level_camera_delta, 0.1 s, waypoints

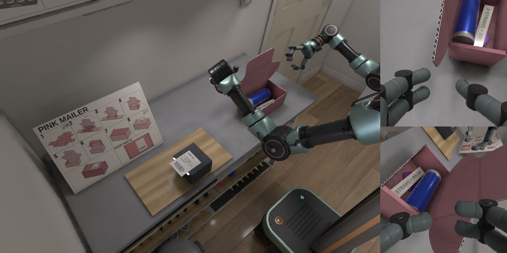R 496 710 1024, -79 43 -44, -58 -76 30, 21, tips 0 -20 128, 12 19 130, -12 19 130. L 183 723 823, 31 82 48, 76 10 -65, 28, tips 0 22 145, 12 -23 146, -12 -23 146. Base. Camera 913, 0 76 65, 100 0 0

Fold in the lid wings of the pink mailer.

R467472512447510493502t500499500i500501501m500501501 L502489525499506495488t500491498i500507499m500507499 B500500500
